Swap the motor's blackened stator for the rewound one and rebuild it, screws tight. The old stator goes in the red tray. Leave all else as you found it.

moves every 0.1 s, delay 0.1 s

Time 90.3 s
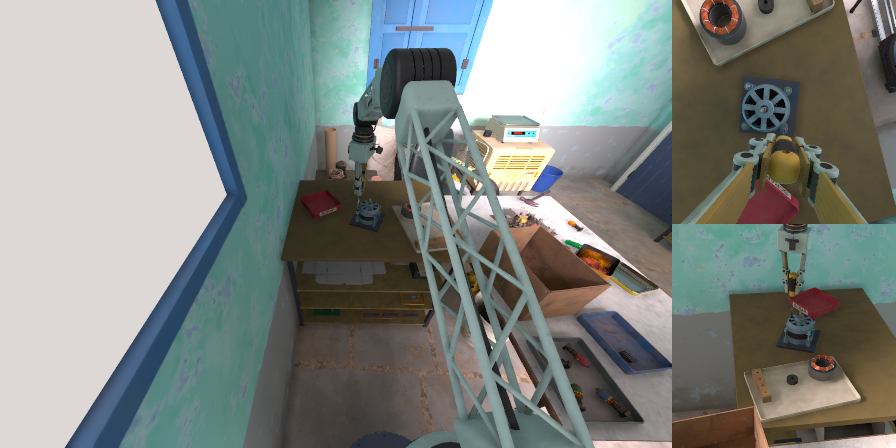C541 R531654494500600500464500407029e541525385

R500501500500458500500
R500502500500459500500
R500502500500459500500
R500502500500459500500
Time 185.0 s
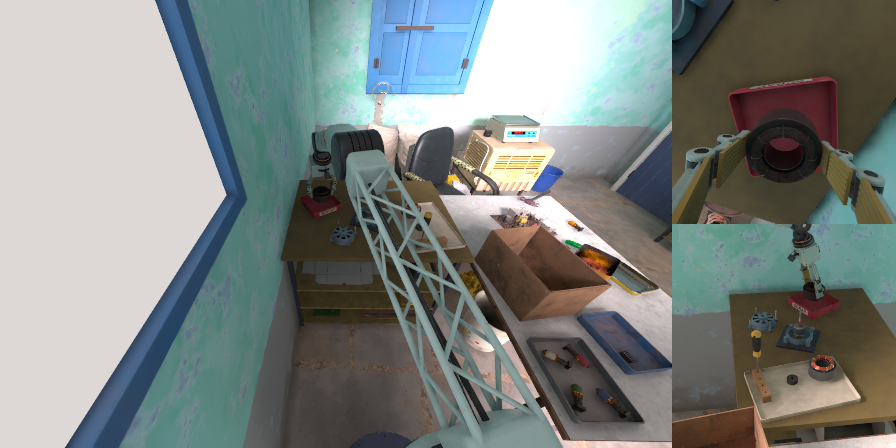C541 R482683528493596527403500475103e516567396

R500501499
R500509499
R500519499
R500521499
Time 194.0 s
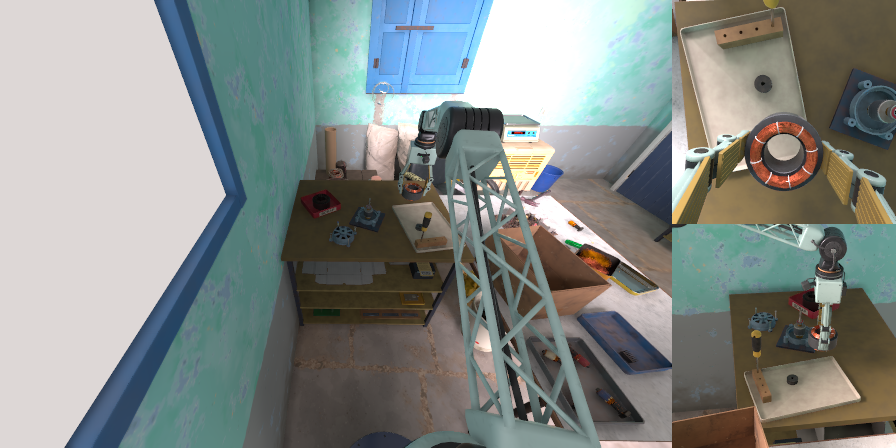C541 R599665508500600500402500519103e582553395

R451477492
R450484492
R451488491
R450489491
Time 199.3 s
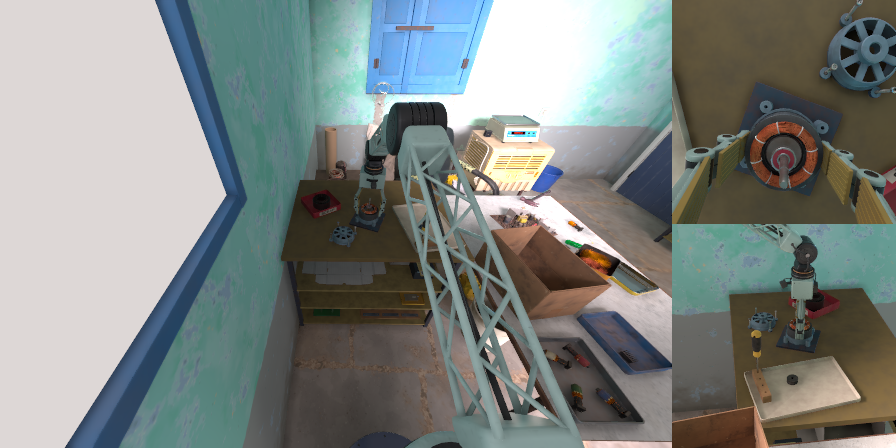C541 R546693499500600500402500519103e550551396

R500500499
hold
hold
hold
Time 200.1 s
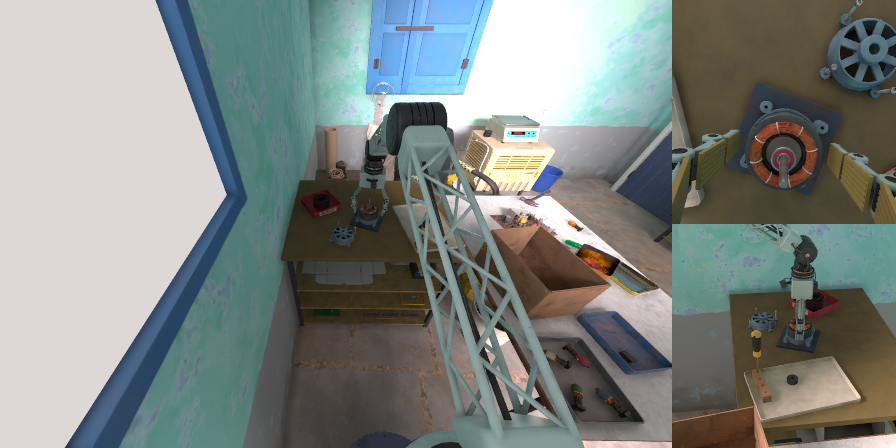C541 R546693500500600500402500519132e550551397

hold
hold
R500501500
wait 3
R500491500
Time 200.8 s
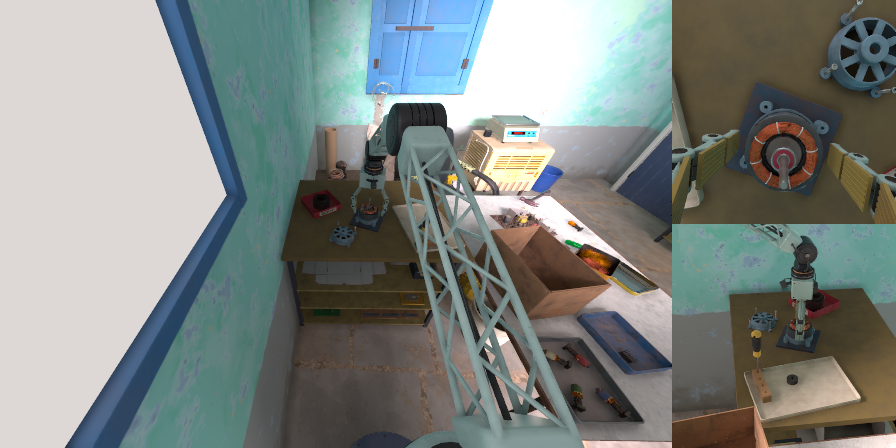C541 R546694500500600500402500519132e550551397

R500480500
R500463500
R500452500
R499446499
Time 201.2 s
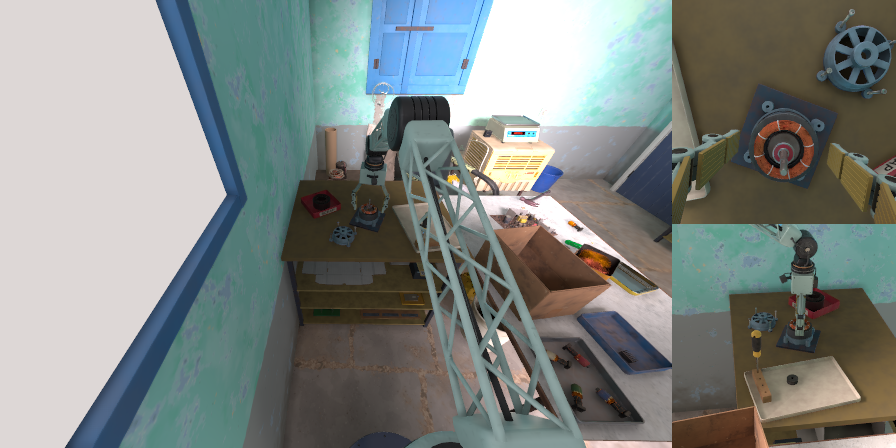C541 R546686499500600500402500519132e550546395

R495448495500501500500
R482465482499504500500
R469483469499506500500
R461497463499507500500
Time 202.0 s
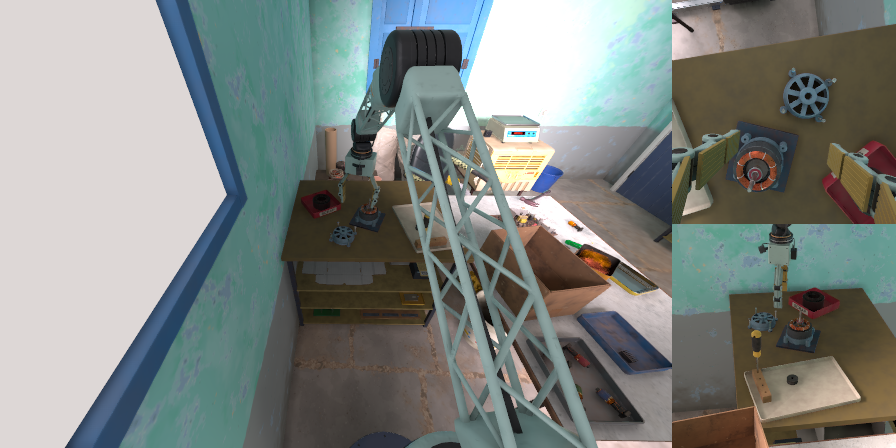C541 R526665480500600502405499532132e538517380

R466522467498506500500
R477537477
R488545489499502501500
R497540497
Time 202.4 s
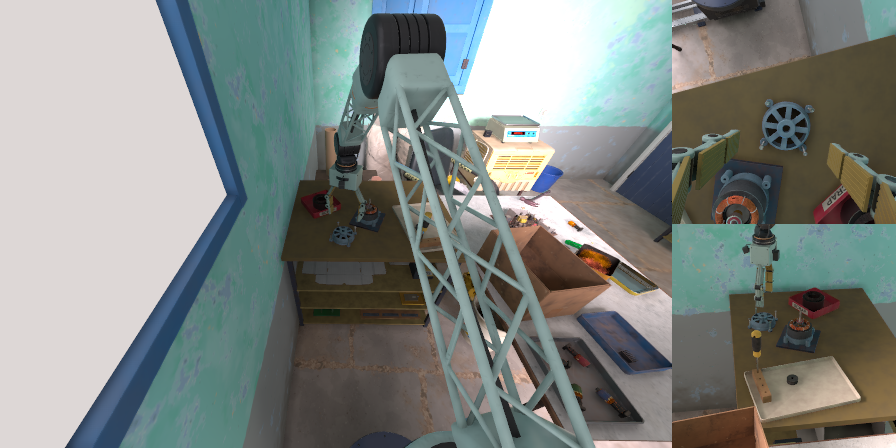C541 R512675467501600501408501539132e529515377

R500526499
R500511500
hold
R500500500
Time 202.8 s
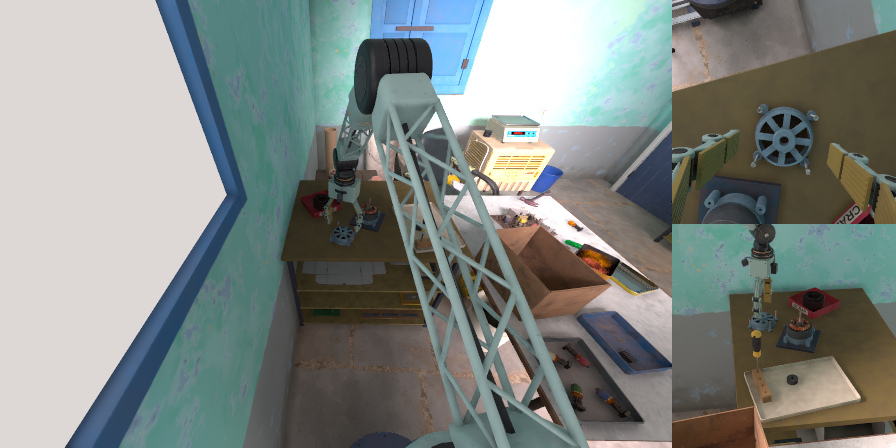C541 R511687466500600500408500540132e528522381

hold
R500502500
R500508500
R500516500
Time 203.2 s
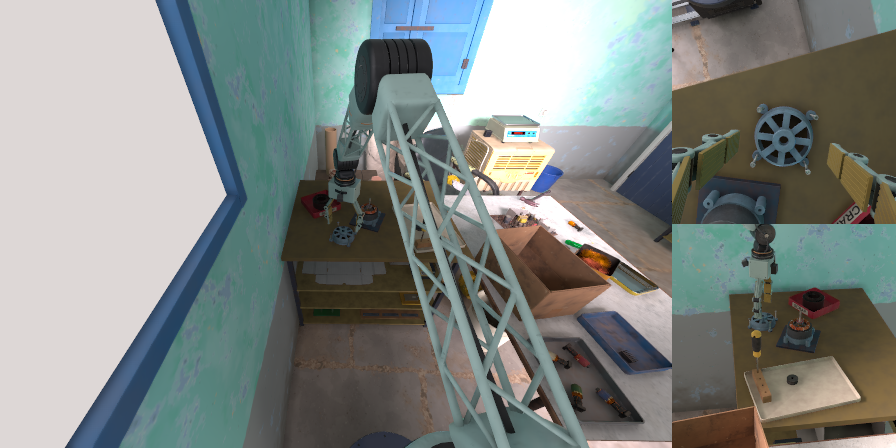C541 R511687466500600500408500540132e528522381

R500524500
R500527500
R500524500
R500520500
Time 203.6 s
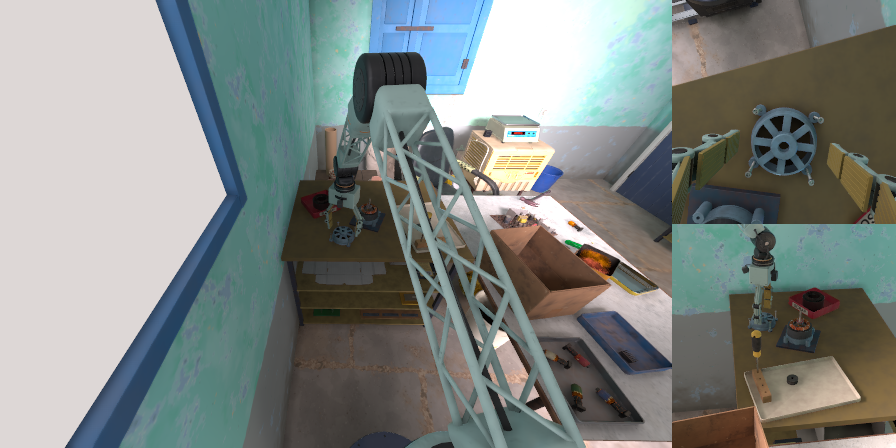C541 R511696466500600500408500540132e527528384

R500510500
hold
hold
R500500500500500500460
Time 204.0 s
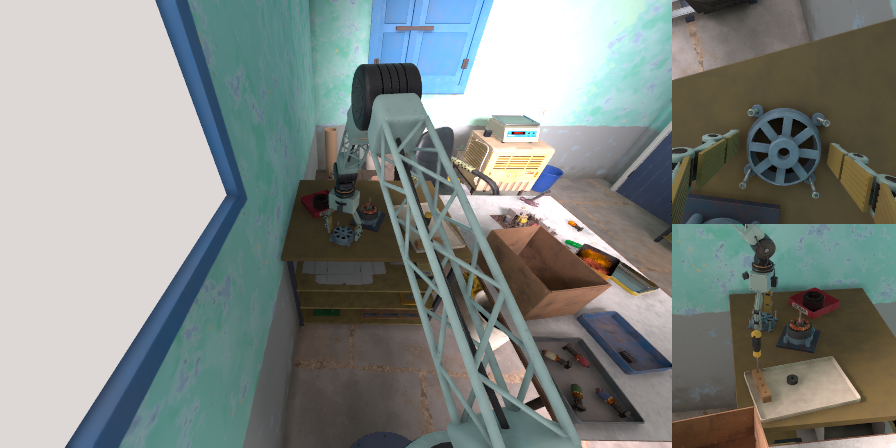C541 R511702466500600500408500540132e527531386

R500501500500500500460
R500500500500500500460
hold
R500500500500500500460
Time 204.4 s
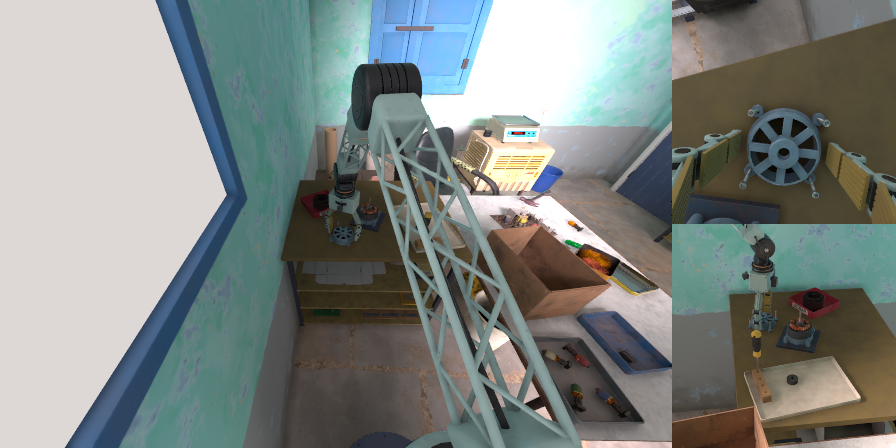C541 R511702466500600500408500540121e527531386

R500500500500500500460
R500500500500500500490
R500500500500500500490
R500500500500500500490
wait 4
R500494500
R500486500
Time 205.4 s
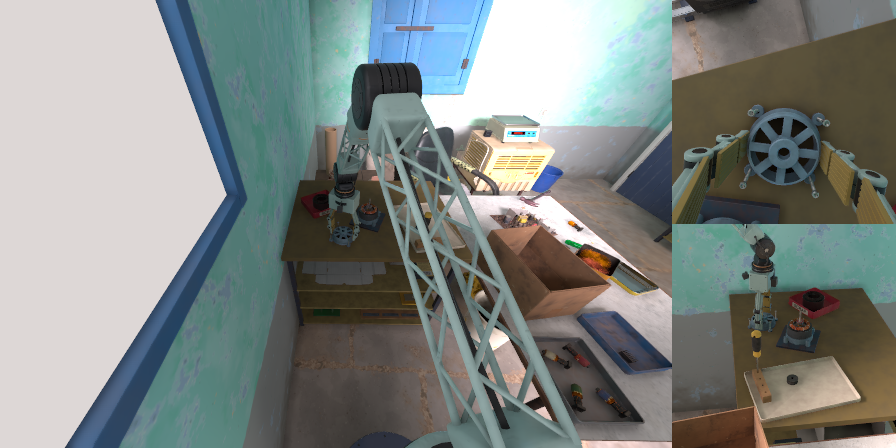C541 R512702466500600500408500540105e527531386

R500479500
R500475500
R500471500
R500465500
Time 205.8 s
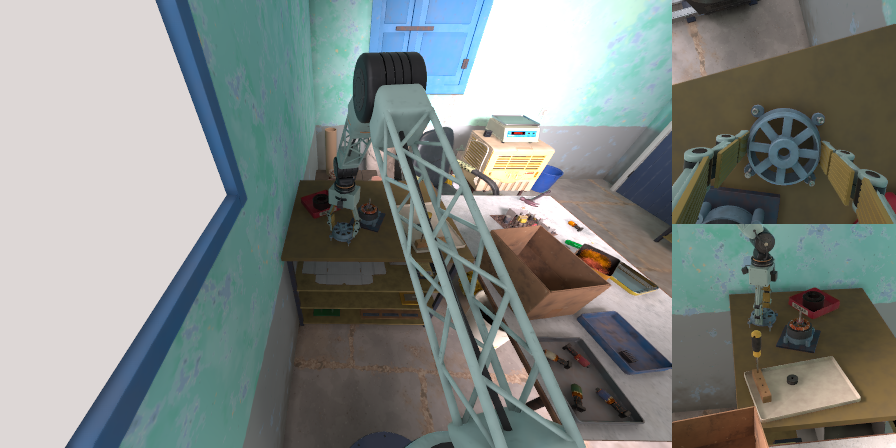C541 R512694466500600501408500540105e528526383

R500456500
R500451501
R503448503
R508450508
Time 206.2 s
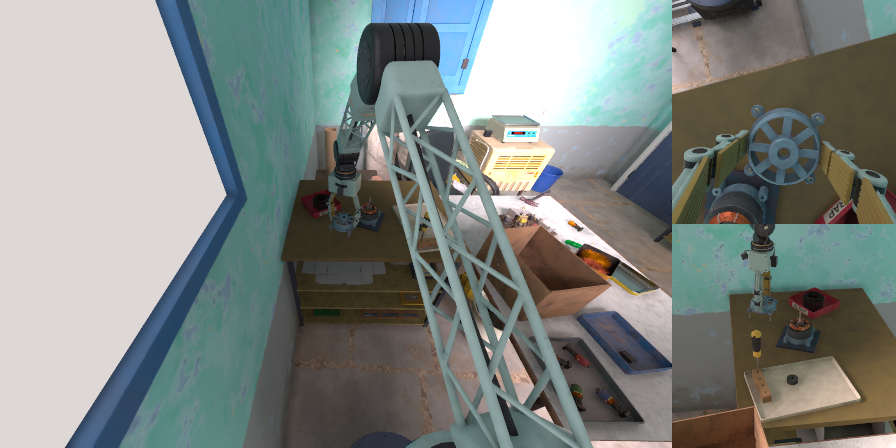C541 R511676466500600501408499540105e529515377

R517457517
R525466525
R532478532
R535486535
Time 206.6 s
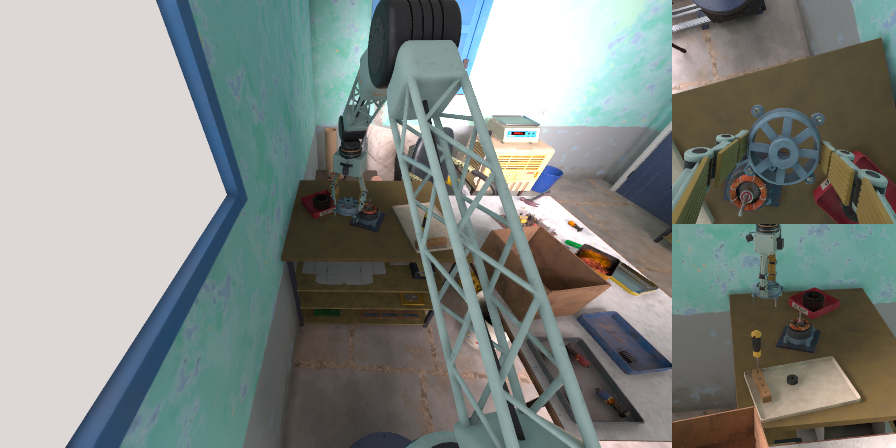C541 R518658472500600500408500540105e534509374

R537493537
R537496537
R537497537
R536499536
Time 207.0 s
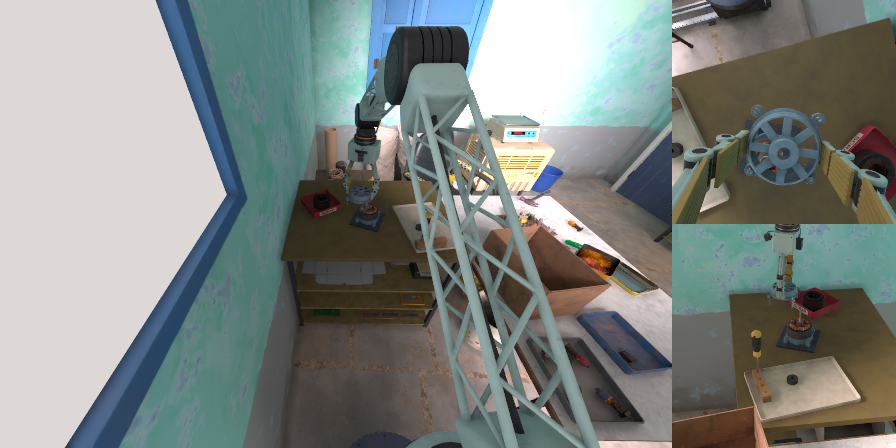C541 R533653487499600499408500540105e543519381

R528512529
R519526519
R509528509
R503520503
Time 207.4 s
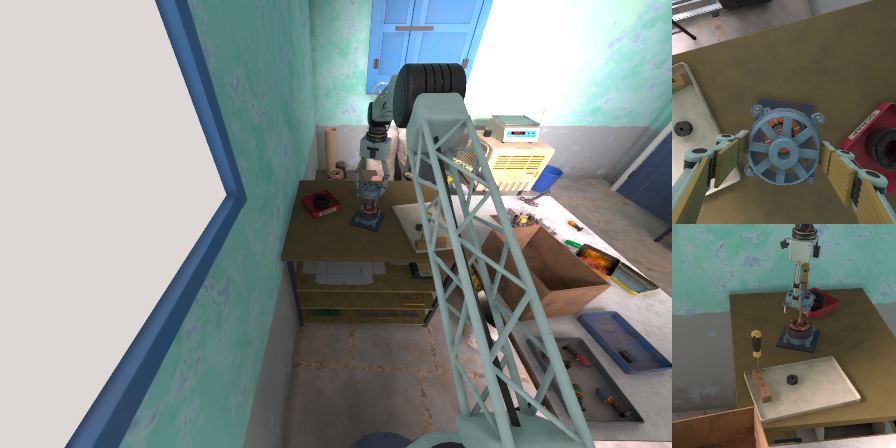C541 R545658499499600498408500540105e550533389

R500510500
hold
hold
hold
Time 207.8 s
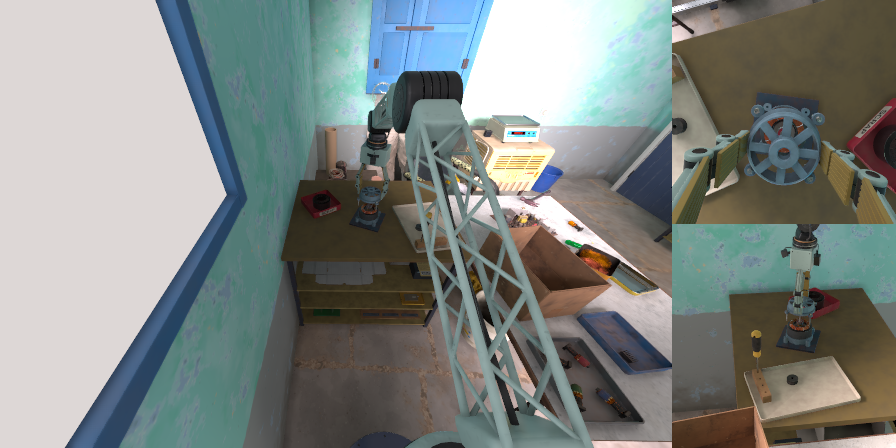C541 R546664500500600500408500540105e550535390

hold
hold
hold
hold
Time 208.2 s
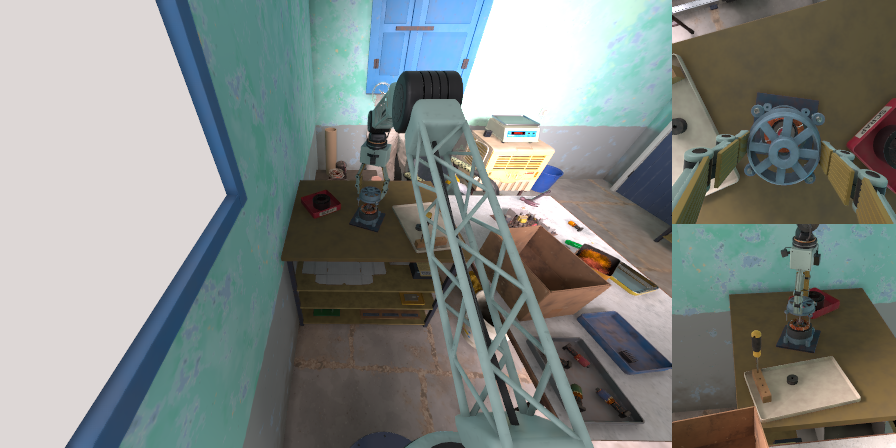C541 R546663500500600500408500540105e550535390

hold
R500507500
R500516500
R500525501
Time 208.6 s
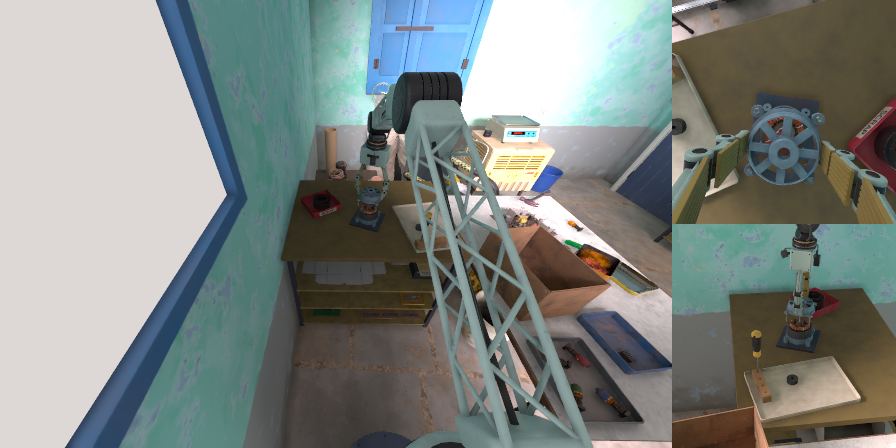C541 R546665500500600500408500540105e550535391

R500527500
R500523500
R500517500
R500513500
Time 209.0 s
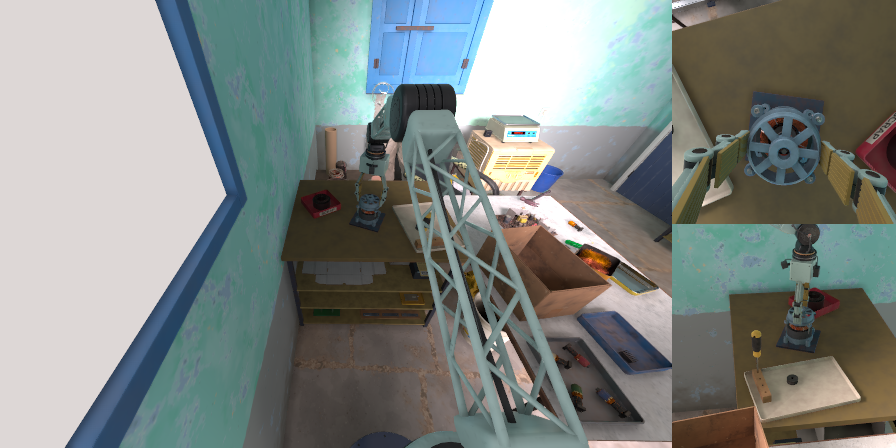C541 R546676500500600500408500540105e550541393

R500513500
R500511499
R500508500
R500505500
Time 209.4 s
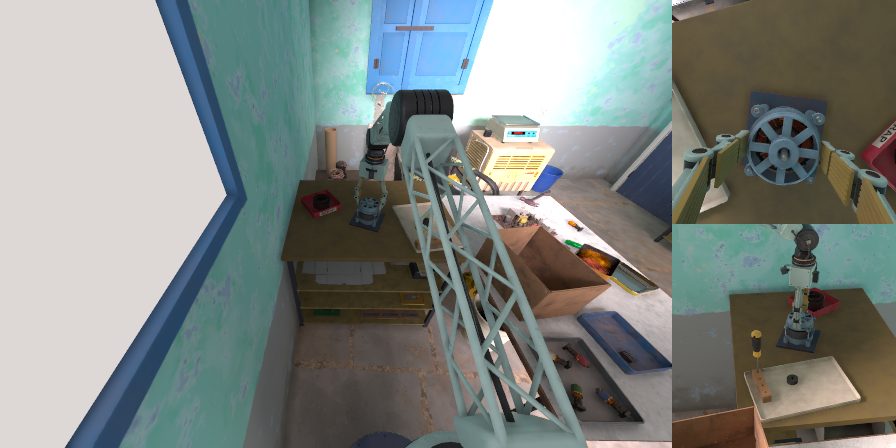C541 R546682500500600500408500540105e550544394

hold
R500499500
hold
hold
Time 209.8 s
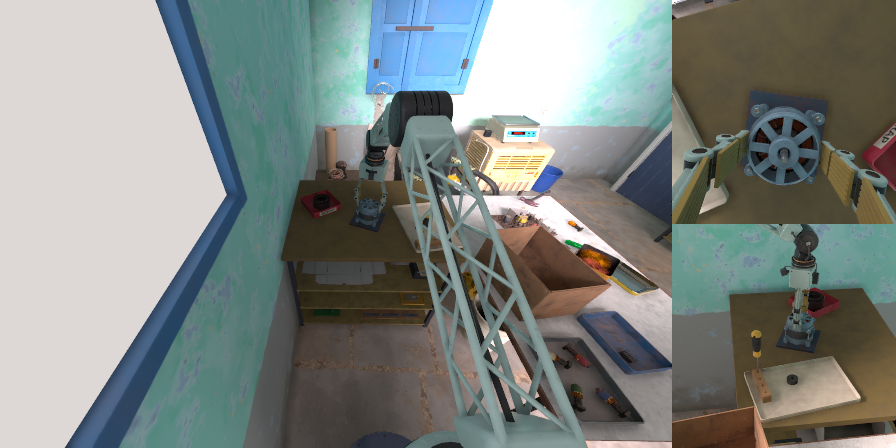C541 R546682500500600500408500540105e550545394

R500505500
R500511500
R500512500
R500508500
R500504500
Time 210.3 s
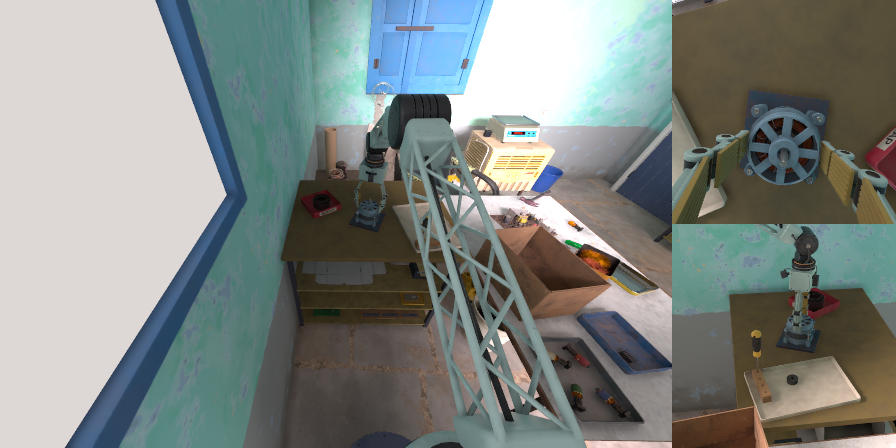C541 R546685500500600500408500540105e550546395

R500502500
R500501500
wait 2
R500501500500500500528
hold
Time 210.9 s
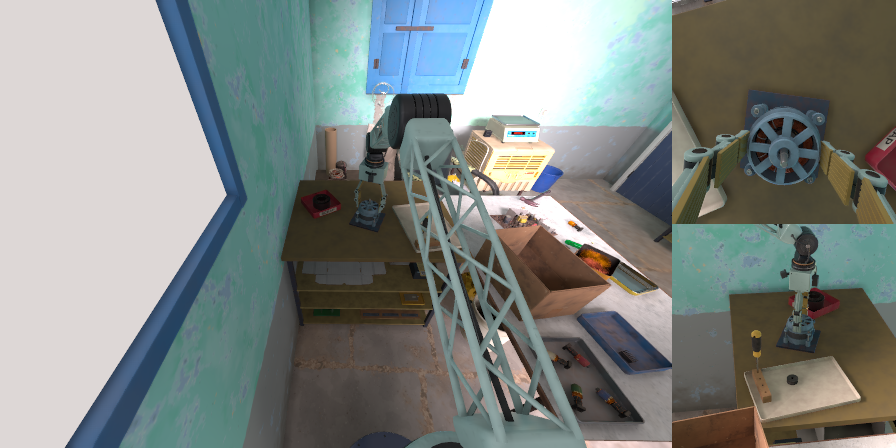C541 R546685500500600500408500540105e550546395

hold
hold
hold
hold
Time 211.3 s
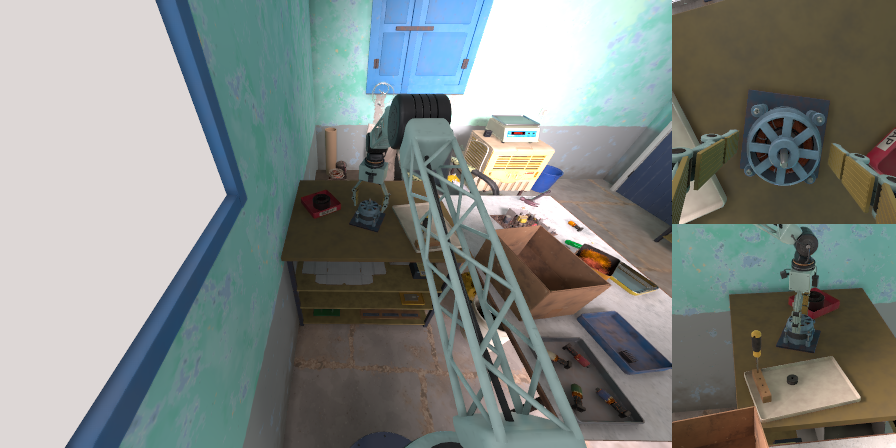C541 R546685500500600500408500540134e550546395

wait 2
R500492500
R500483500
R500468500
R500457500
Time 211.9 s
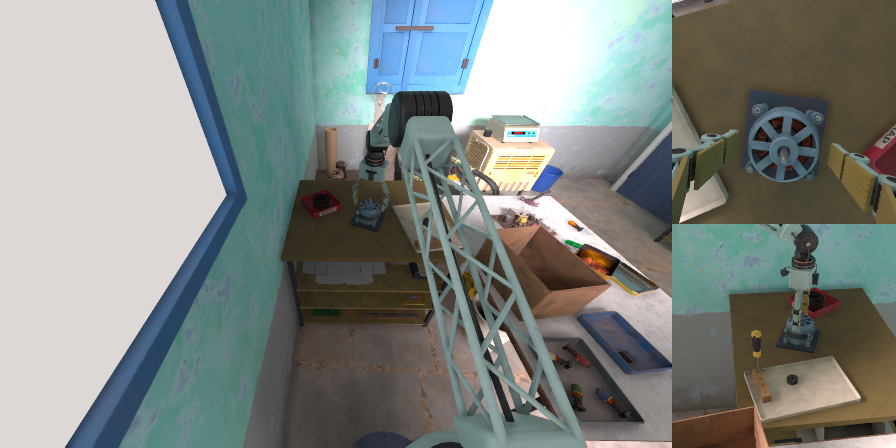C541 R546682500500600501408500540134e550544394

R501449499
R504450496499497500460
R512455490499491500460
R521461482499484500460
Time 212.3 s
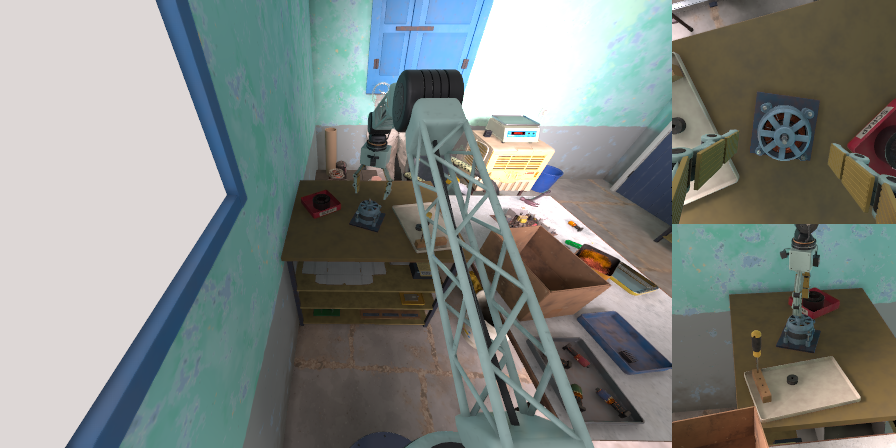C541 R547662499500600501408500539134e550533389

R530473474499478500460
R536485469499474500460
R539491466498472500466
R540492466498471500500
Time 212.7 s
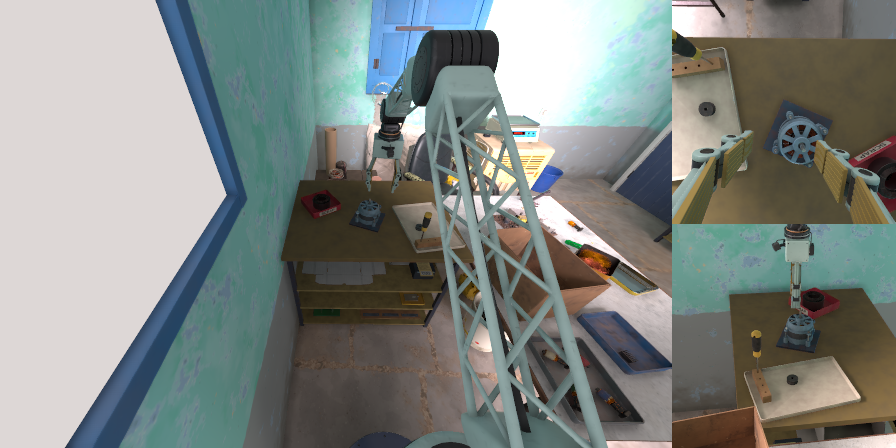C541 R558650489500600502400500509088e557517380

R539493467499471499500
R539494466499471499500
R539494465498472499500
R539496466498473499500
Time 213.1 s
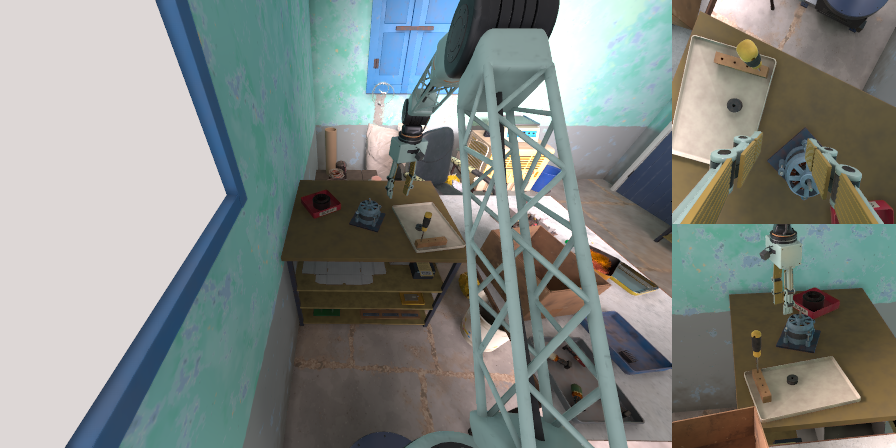C541 R575647475500600502406500466068e567504371

R539499466498475499500
R539500466498478499500
R538504468498481499500
R535505470499484499500
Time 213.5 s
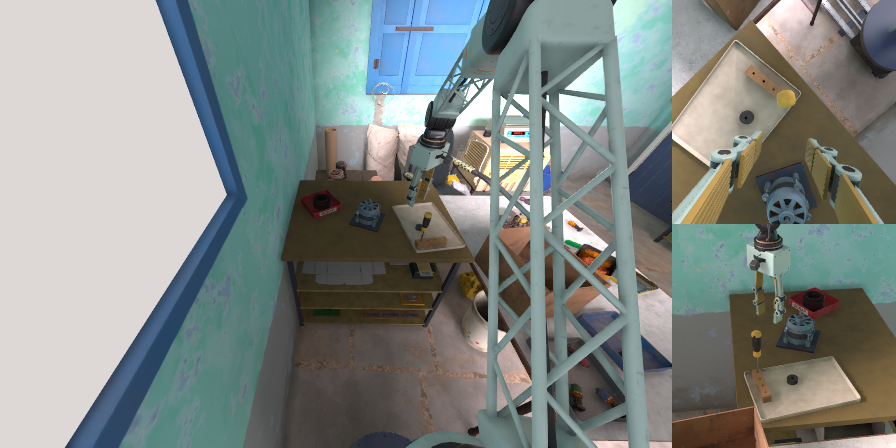C541 R592646460499600501425500434068e576495363

R527504477499489499500
R517503485499493499500
R508502493498497499500
hold
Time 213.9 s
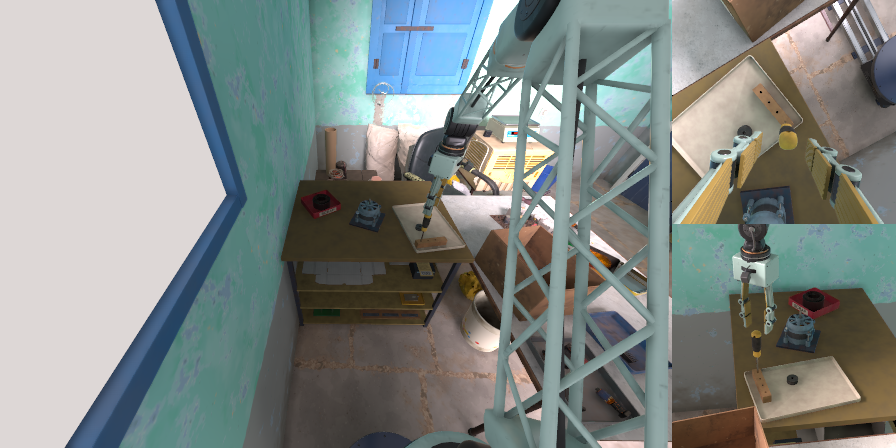C541 R604648450499600502439501421068e582491358

hold
hold
R496507500500498498500
R493517500500496496500
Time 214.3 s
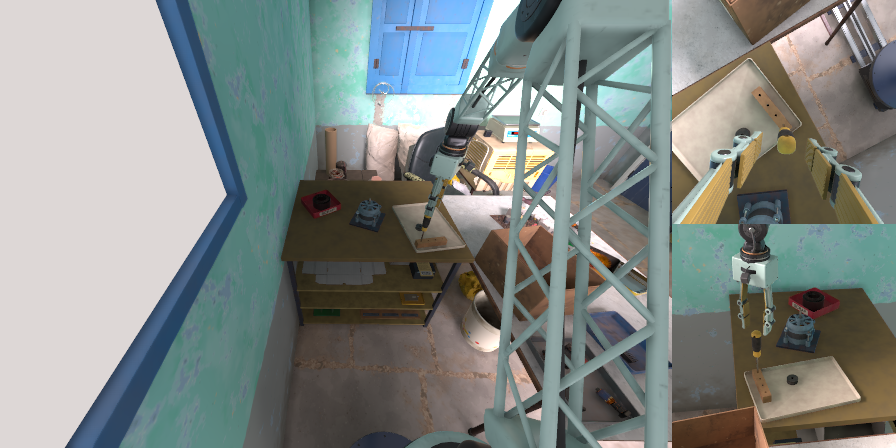C541 R604648449500600500439500421068e583492358

R493528500500496496500
R497534500501497496500
R500537500
R500536500
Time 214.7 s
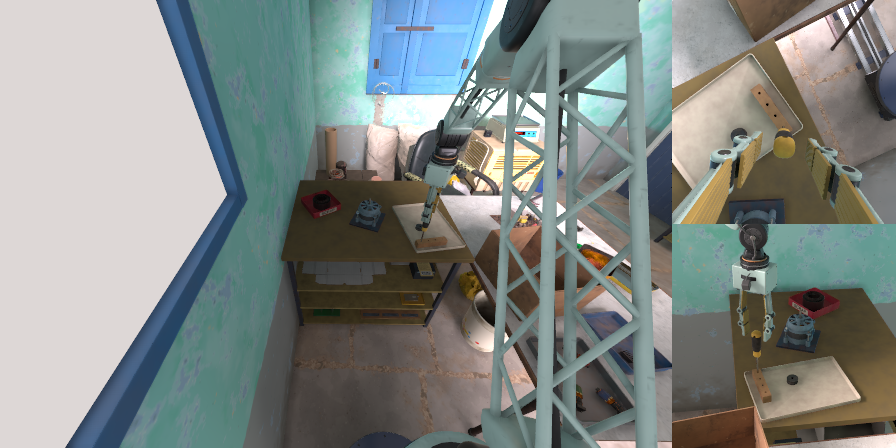C541 R602659450505600500443503418068e580496363

R502530499
R502522500
R501511500
hold
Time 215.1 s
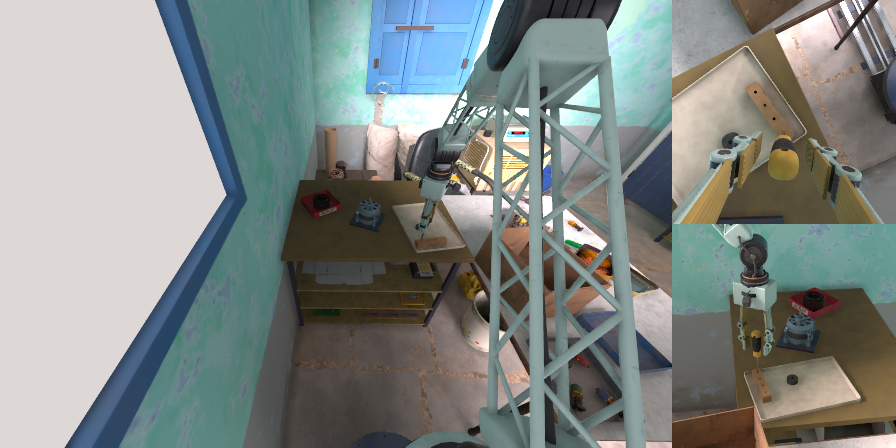C541 R603672449506600500444503417068e581503368

R500499500500500500500
R499499500500500500460
R499500500500500500460
R500500500500500500460
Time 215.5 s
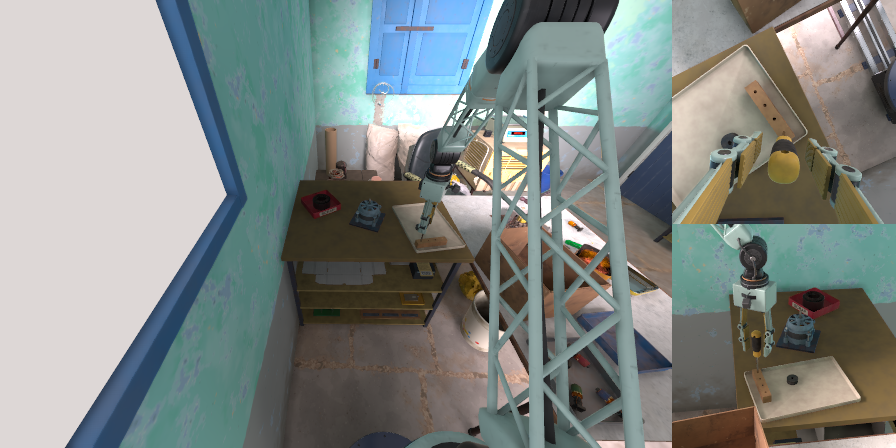C541 R603672449506600501444504417068e581503369

R501499500500500500460
R500500500500500500460
R500500500500500500463
hold
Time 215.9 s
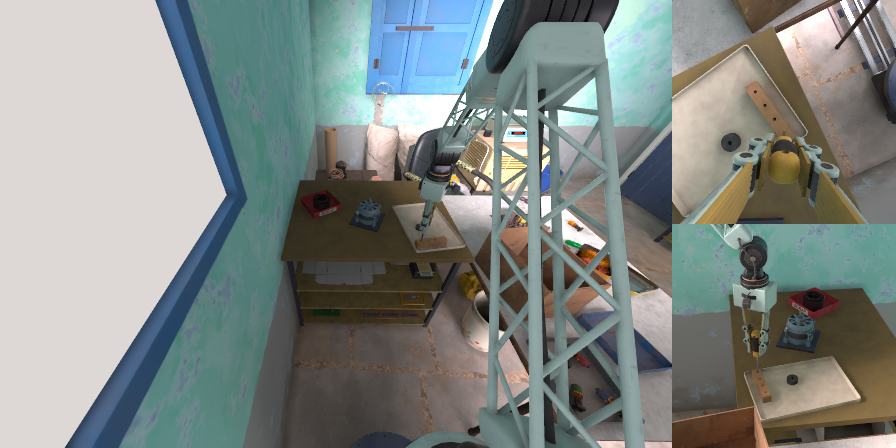C541 R603672449506600501444504417030e581503368

hold
hold
hold
R499492500
R499484500
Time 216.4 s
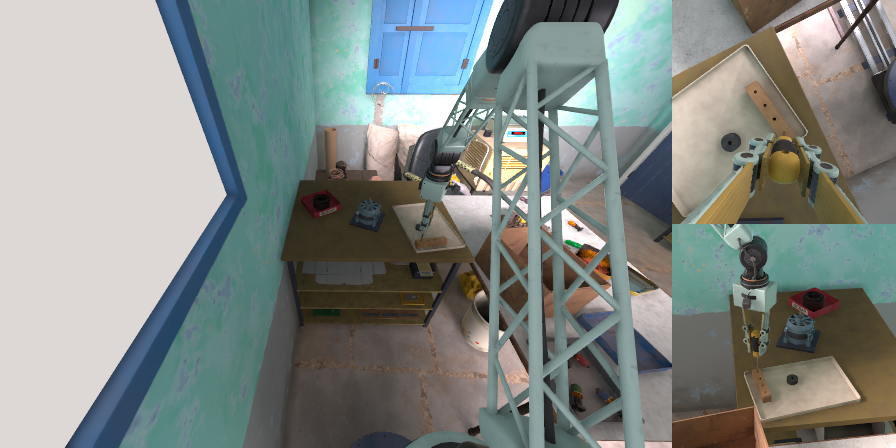C541 R603672449506600501444504417030e581503368

R498474500
R498469500
R497466500
R496467502
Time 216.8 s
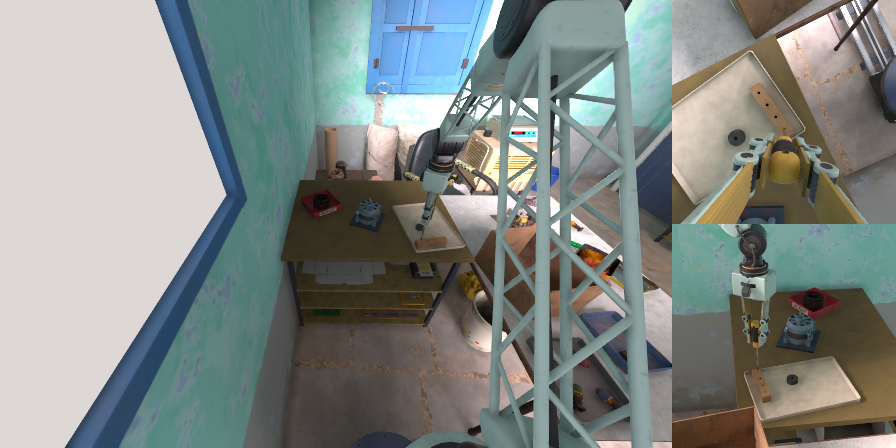C541 R602661449506600501444504417030e580497364

R485473510499496501500
R473477519499492502500
R465481526499490502500
R461483528499489503500
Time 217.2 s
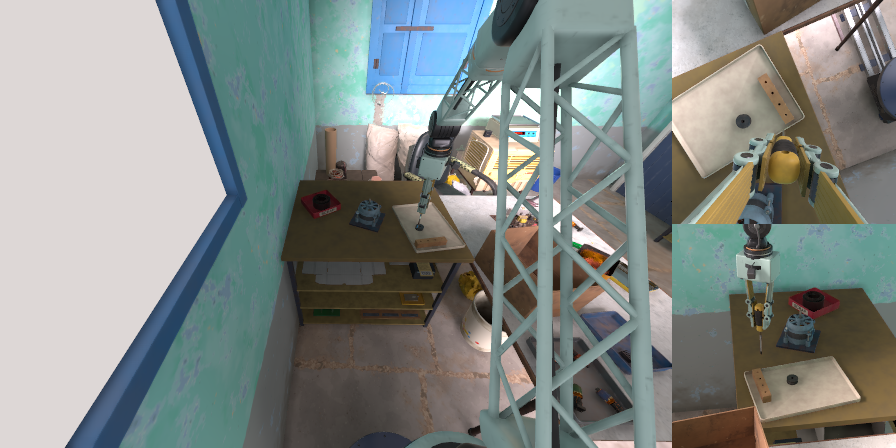C541 R594649455504600501450503413030e576493361

R458485530500488503500
R457489531500488503500
R457493531501488502500
R458497531501488502500
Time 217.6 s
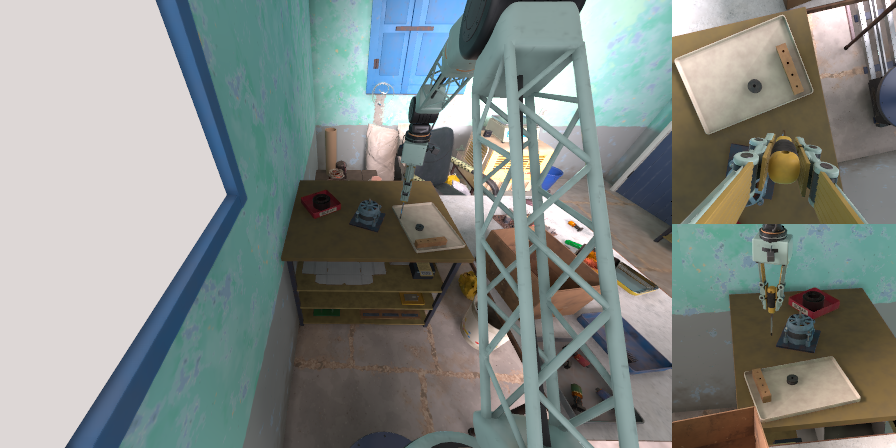C541 R576643468501600499466499406030e567498366

R457501531501488501500
R458504530501489501500
R464508526502490501500
R473508519502492501500
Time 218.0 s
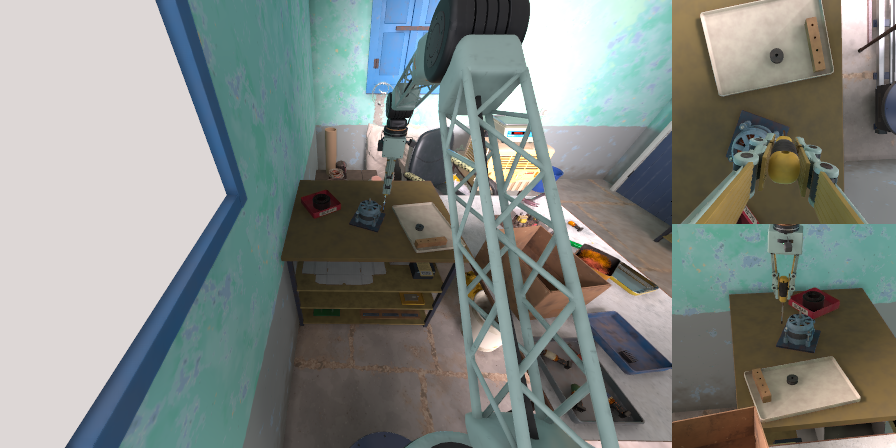C541 R558644480501600498483498402030e557507374

R485511511502495501500
R495513504501497501500
R500508501
hold
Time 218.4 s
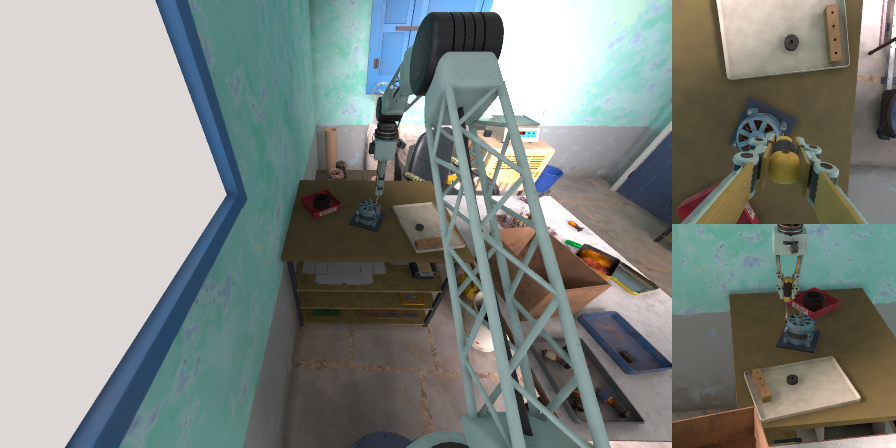C541 R552648485501600499490499401030e553513378

hold
hold
R500506500
R500511500
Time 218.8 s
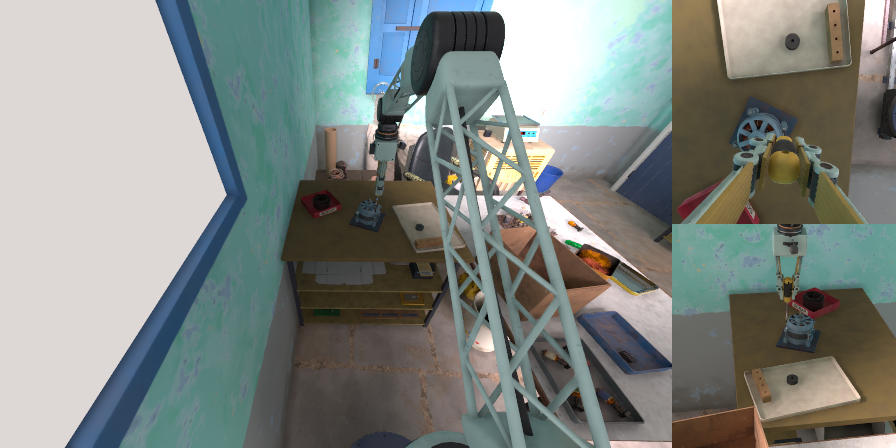C541 R552649485500600500490500401030e553513378

R500513500
R500510500
R500508500
R500506500500502499500
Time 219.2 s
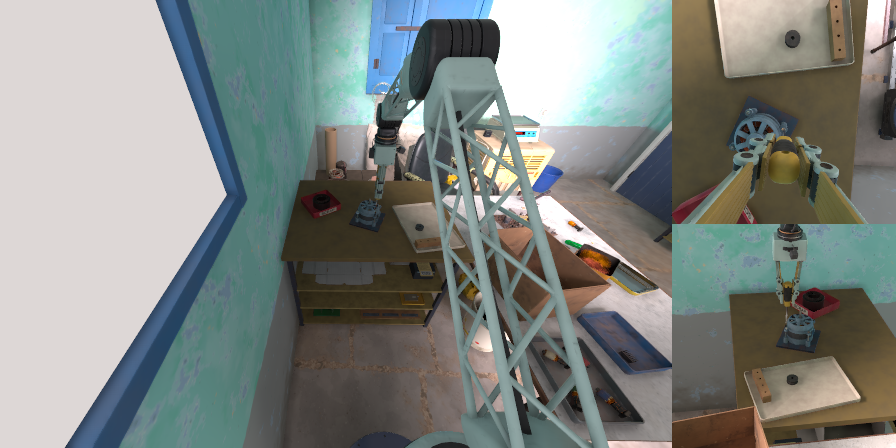C541 R552653485500600500490500401030e553515380

R500503499500510500500
R500503499500517500500
R501503499500513500500
R500503500
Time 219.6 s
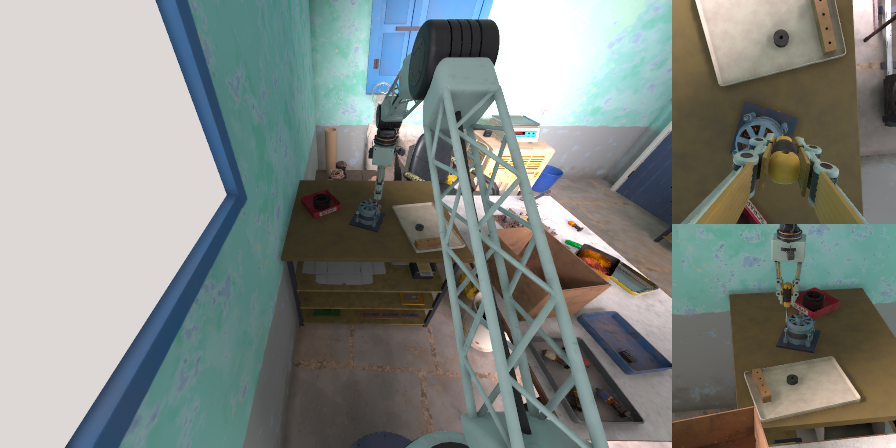C541 R552654485500600500474500403030e553515380

hold
hold
R500503499500517500500
R500503499500534500500
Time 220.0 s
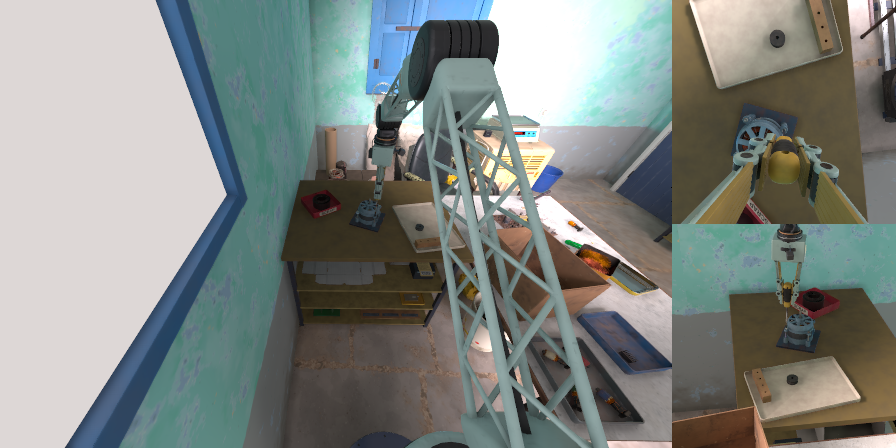C541 R552654485501600500470500405030e553515380

R500502499500541500500
R500502500499541500500
R500502500499542500500
R500502500500542500500
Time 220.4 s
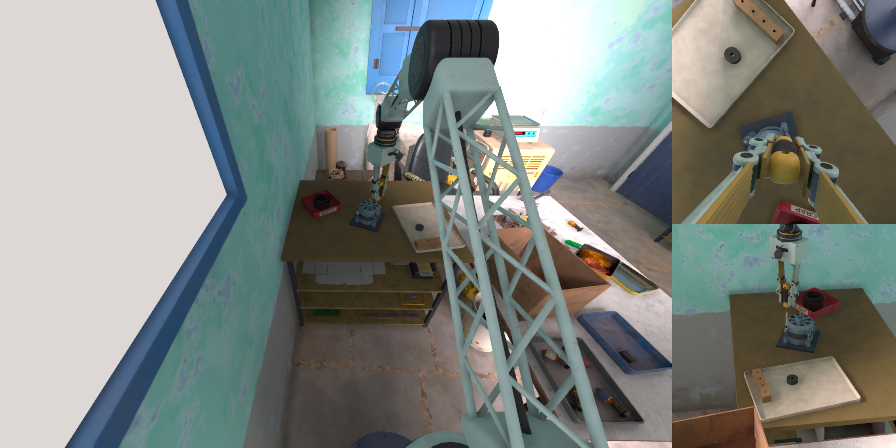C541 R552654485501600499421500438030e553515380

R500502499500541500500
R500502499500541500500
R500502500500542500500
R500502500500542500500
